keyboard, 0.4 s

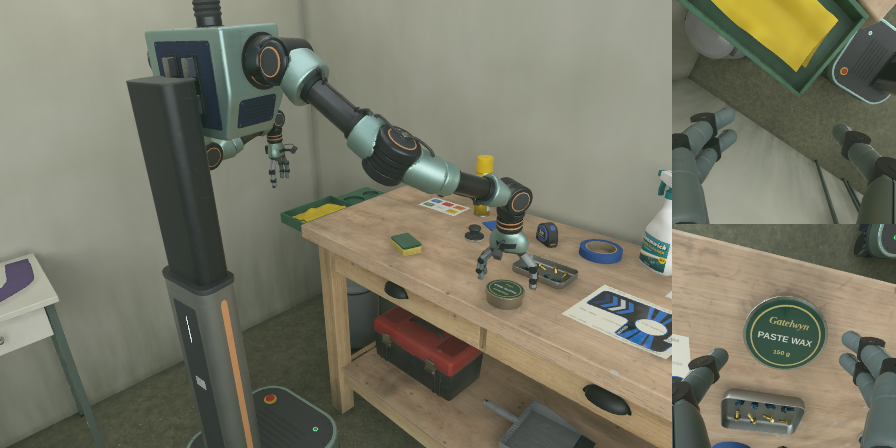R 391 643 1052, 8 99 11, -82 0 58, 107, tips 0 -63 145, 12 62 146, -12 62 146. L -256 583 1772, 0 100 0, -26 0 -97, 92, tips 0 55 146, 12 -54 146, -12 -54 147. Base. Camera 710, -3 41 91, 100 6 0

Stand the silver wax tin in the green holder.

R> a1 f22 x1
